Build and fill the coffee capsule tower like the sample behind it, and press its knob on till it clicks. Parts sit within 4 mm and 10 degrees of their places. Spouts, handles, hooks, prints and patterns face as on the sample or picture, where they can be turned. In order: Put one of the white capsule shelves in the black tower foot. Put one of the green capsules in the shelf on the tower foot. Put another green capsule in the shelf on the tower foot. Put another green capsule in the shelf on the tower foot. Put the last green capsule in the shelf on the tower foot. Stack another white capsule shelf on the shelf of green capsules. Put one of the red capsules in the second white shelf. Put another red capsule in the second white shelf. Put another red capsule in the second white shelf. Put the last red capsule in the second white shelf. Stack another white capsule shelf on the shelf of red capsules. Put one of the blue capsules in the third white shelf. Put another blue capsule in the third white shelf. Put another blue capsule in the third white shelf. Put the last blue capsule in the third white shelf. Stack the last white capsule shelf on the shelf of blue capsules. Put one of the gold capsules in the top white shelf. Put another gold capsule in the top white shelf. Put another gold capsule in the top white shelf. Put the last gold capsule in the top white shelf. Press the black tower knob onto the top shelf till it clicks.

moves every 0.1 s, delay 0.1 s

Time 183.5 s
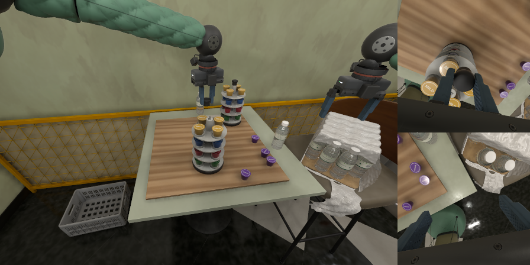C536 R620570364500600500599500486110e689544263 L509571394500600501593500537030e397483343

L504504468e504498501
L502503479e505500503
L500501489
hold
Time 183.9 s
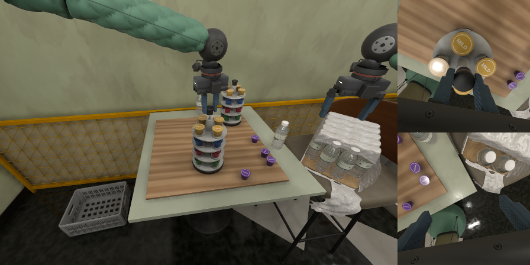C536 R620570365500600500599500486110e689544263 L511573381500600501593500537030e396480341

hold
hold
L499500499
L500502499
L500503499
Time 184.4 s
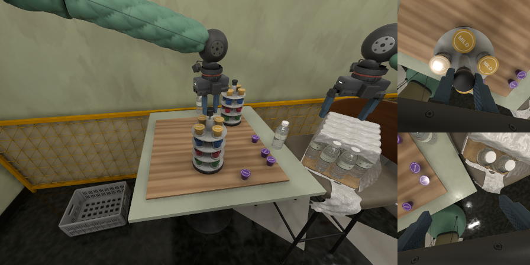C536 R620570365500600500599500486110e689544263 L511573380500600500593500537030e396480340

hold
L498501499
L498501499
L499502499
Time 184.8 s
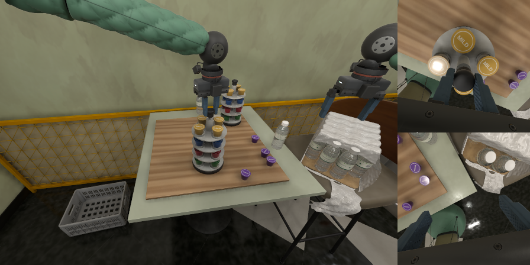C536 R620570365500600500599500486110e689544263 L511575380500600500593500537030e396481341

L499502499
L499503499
L499504499
L499503499
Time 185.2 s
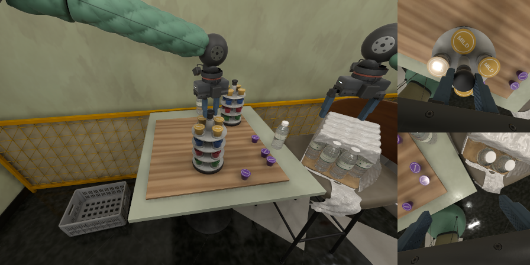C536 R620570365500600500599500486110e689544263 L511576380500600500593500537030e396481341

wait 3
L499500499
L499502499
L499504499
L499507499
